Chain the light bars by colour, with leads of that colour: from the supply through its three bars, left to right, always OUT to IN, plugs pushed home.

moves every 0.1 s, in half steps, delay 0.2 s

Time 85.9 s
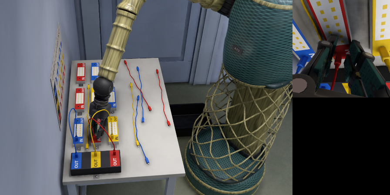C543 R457791513486594470592500460026e506650602

R502484507
R504466520
R508450555
R507448589501498498500
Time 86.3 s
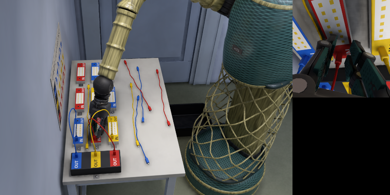C543 R457787515486594470591500460026e506646604

R496466611505490497500
R481490619512484495500
R471504618515480495500
R468506618517476493500
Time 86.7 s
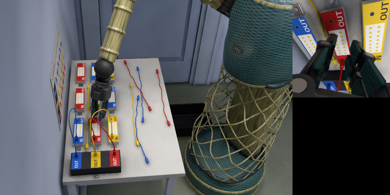C543 R456780537489596473594501465026e504637622

R470504620517474493500
R467502620517474496500e478516589
R465504619518474497500e484514582
R465506619518474497500
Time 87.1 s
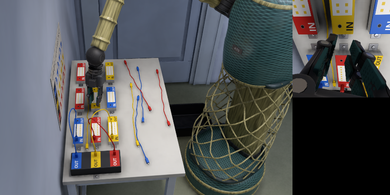C543 R449781562497598483599500484026e498639643

R467508617517476499500
R467508620517476499500
R469514614516480500500
R473522601513484501500
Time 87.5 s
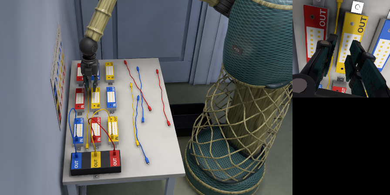C543 R441782588500600494600500502026e496641658

R482530566508490499500
R492534530
R498522509
hold
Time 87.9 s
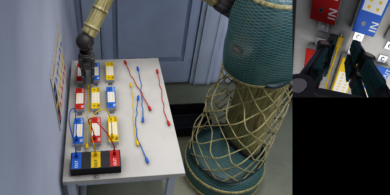C543 R436788603501600500599499510026e495645664

hold
hold
R500500500
R498506499
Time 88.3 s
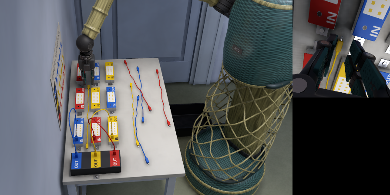C543 R436789604500600500599500510026e495645663

R498508499
R500510497
R500510497e496510502
R500510497
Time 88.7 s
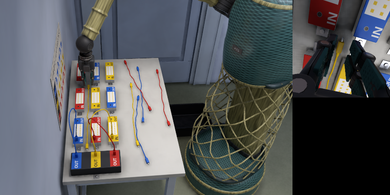C543 R436791603500600501599500510026e494647663

R500510500
R500510500
R501510498
R501510498
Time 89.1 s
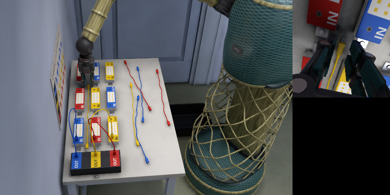C543 R436793603500600501599500510026e493649662

R500510500499500502500
R500510500
R500510500
R501510498
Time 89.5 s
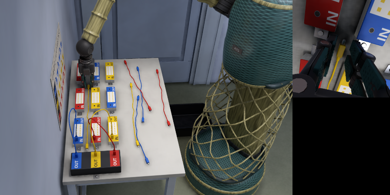C543 R436796603500600500599500510026e493650662

R501510498
hold
R502502501
hold
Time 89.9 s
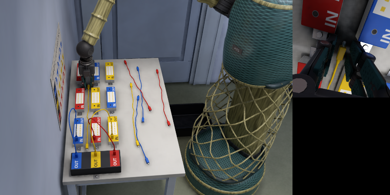C543 R435798603500600500599500510026e492651661

hold
R501498498
hold
R501498498
R501498498
hold
R501498498
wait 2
R501498498500500500474
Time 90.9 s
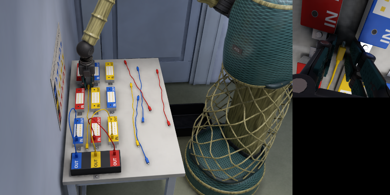C543 R436798603500600500599500510026e492651661

hold
hold
hold
hold
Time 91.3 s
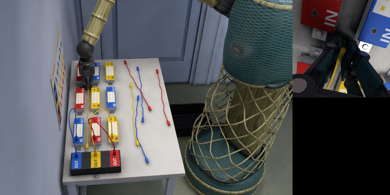C543 R436798603500600500599500510011e492651661

hold
R500476500
R500450500
R505414497502498501500
R509390492502496501500e532436530
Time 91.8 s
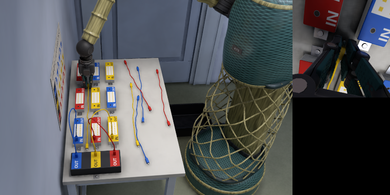C543 R435793603500600500599500510011e494648663

R512376489501494498500
R515376489500490497500
R516380488501488498500
R516378485501486498500
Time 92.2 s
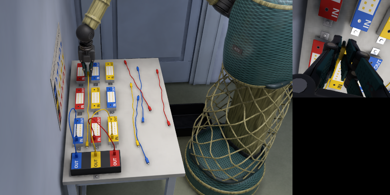C543 R438768601499600500599501515011e501634670

R519378485501486498500e537450530
R519378485500486500500e536456532
R519380485500486500500e537456524
R520378483501486498500e538458520
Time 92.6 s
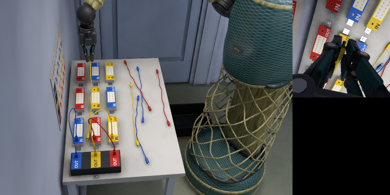C543 R441742599499600500597501525011e510622676

R523380480501488498500
R530384478501490498500
R548394473501490498500
R568408464500490500500
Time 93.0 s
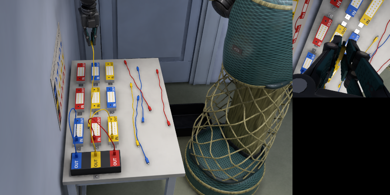C543 R447716595499600500594501534011e519612680

R588434457498492499500e540460506
R600456452500494497500e535466499
R607472448501494498500e536464492
R610482447501494498500
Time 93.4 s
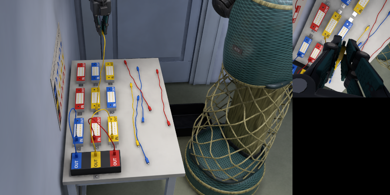C543 R465701587499600500592501539011e528603681

R613486447498494499500
R614486448498496499500
R612484451
R611484449500498497500e537470476
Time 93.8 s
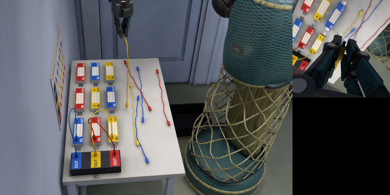C543 R489697576498600500590501543011e537594677

R613486447e535474472
R613490450e539472470
R615500463e541472475
R611516480498502499500e537474482
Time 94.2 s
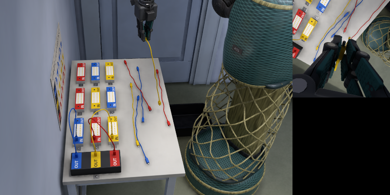C543 R513695566499600501590501544011e546587670

R579546519498504499500
R543574557
R511586579497504497500
R493588587498506499500
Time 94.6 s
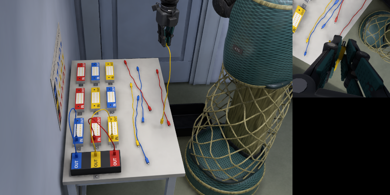C543 R530704569499600500591501542011e552584670

R490586587500506500500
R491582583502508501500
R493584584503508500500e487510515
R492586586502508501500e484512510
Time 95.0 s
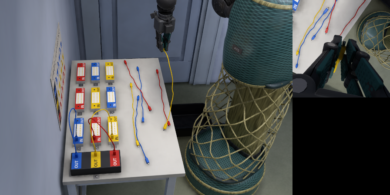C543 R528723588500600499593501538011e549586677

R489586586502510501500
R492584586502512501500
R492584586502512501500
R490584584502512501500
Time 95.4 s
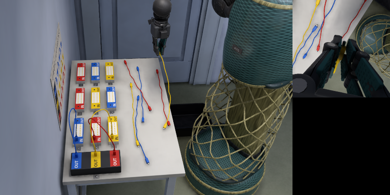C543 R526742607500600499595500531011e545589678

R490586587502512501500e474510451
R489584586502514501500e469514435
R487584584503514500500
R488582583503514500500
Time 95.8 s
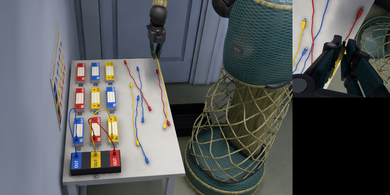C543 R523761626500600499598500521011e538592669

R492574576503512503500
R496564565502508504500e467544307
R495564560502506501500e450570350
R490578566502504501500e427594407
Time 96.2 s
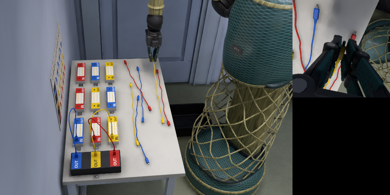C543 R522778643500600500599500513011e529600640

R488584559e423602433
R494568532e445588438
R500542503e472558447
R505516494e489528467
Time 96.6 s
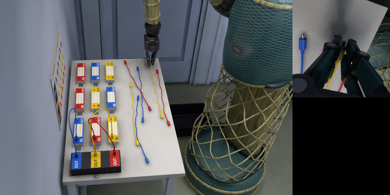C543 R519795654500600499599500511011e514620625

Re499506489
hold
hold
hold
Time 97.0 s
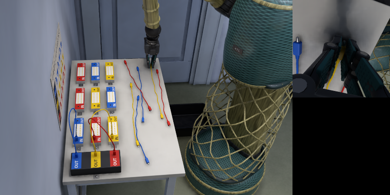C543 R520797653500600500599500511011e513624620

hold
hold
hold
R500500500500500500515
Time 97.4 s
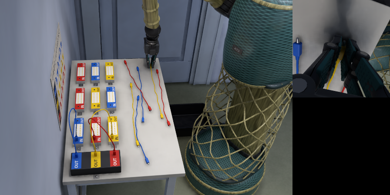C543 R520797653500600500599500511011e513624620

hold
hold
hold
R500494500
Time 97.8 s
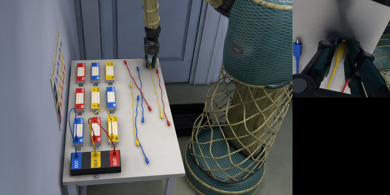C543 R520797653500600500599500511026e513624620

R500474497
R500456482500502500500
R500450442503508500500
R501458408507516501500
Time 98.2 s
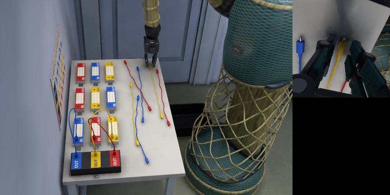C543 R520792652500600500599500510026e517617625

R502474395513530501500
R503488396517542499500
R504496405518548497500
R502496409518550495500
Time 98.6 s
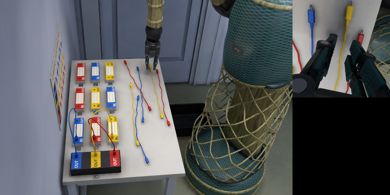C543 R520785631500600510599501489026e528608617

R504496408518550492500
R504496408516550490500
R502498406515550489500
R499498406516550488500
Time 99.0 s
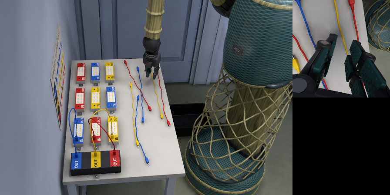C543 R521784611511597522588501453026e529610611

R498498408515550486500
R497498407512552484500
R494498407510552482500
R493500408510552482500
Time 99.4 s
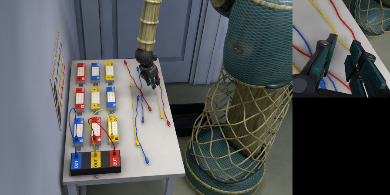C543 R522784590530592526564501423026e525617607

R491500407509552481500
R491500407506552478500
R491500407503554479500
R488502410502554480500
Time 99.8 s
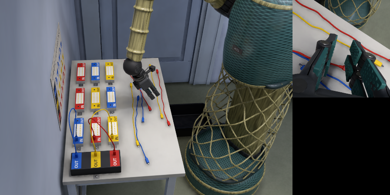C543 R521783569551584517529501404026e518626605

R488502410500554479500
R488502410497554479500
R487502412494554479500
R486502416493554481500
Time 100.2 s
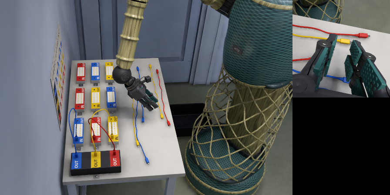C543 R519783548566575494490501401026e510637607

R486502416492556479500
R487502414489556479500
R487504417486556482500
R487504417486556485500
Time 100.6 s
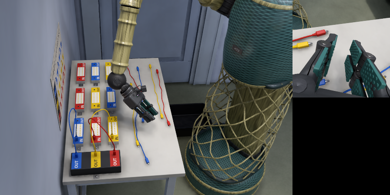C543 R517782528569563463451501413026e502647614

R489504419483556486500
R489504419482556487500
R489506419482556490500
R490508414483552493500e455628572
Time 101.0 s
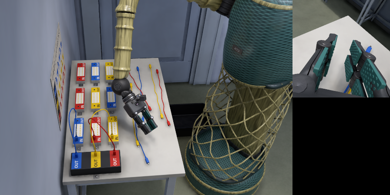C543 R516782509554549432421501439026e493662625

R491514407486540495500e470630535
R493524411491526498500e485614502
R496536438
R498536475
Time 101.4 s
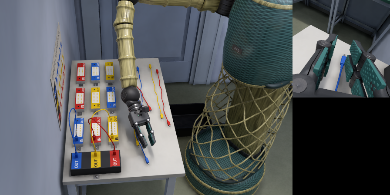C543 R514784488534539415407501463026e487685630

R498522496499502502500
hold
hold
hold
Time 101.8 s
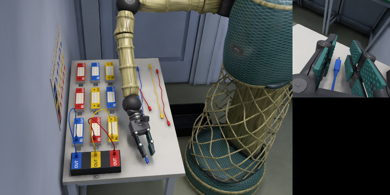C543 R514789485532538414406501465026e487691629

hold
hold
R500504503
hold
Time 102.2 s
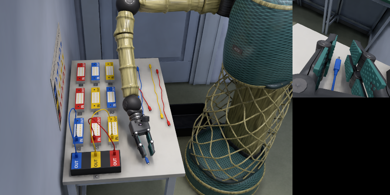C543 R514789485532539414406500465026e487692629

hold
hold
R500502500
R498506499502502501500
R498510499503504503500
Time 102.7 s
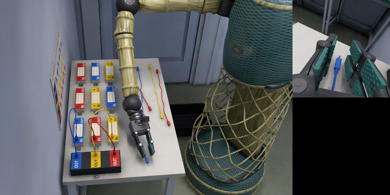C543 R514790485532539414406500465026e487692629

R497510500
R498510499503502500500
R500510497503502500500
R501510498
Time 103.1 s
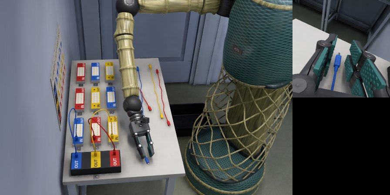C543 R513792485530541414406500467026e486694629

R500510500
R499512502
R500510500
hold
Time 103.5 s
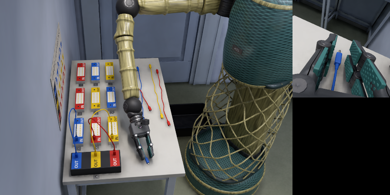C543 R513794485530541414405500468026e487696629

hold
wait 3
R501498498
hold
hold
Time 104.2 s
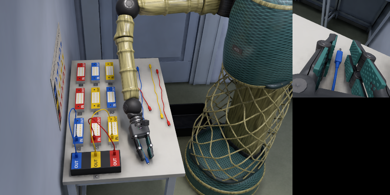C543 R513795485530541414405500468026e487697629

hold
R500500500502500501474
hold
R500498500500500500500
hold
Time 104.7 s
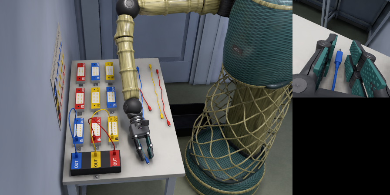C543 R513795485529542414405500468016e487696629

hold
hold
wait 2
R500478503
R496456510
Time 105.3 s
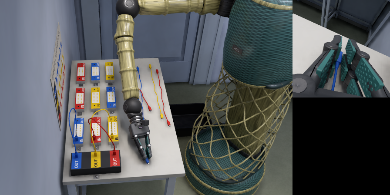C543 R513795485529542414405500468011e487696629

R484444534507494504500e504410511
R471444557516488506500e513370503
R469456563523482507500e529348473
R473474556529478512500e547346440
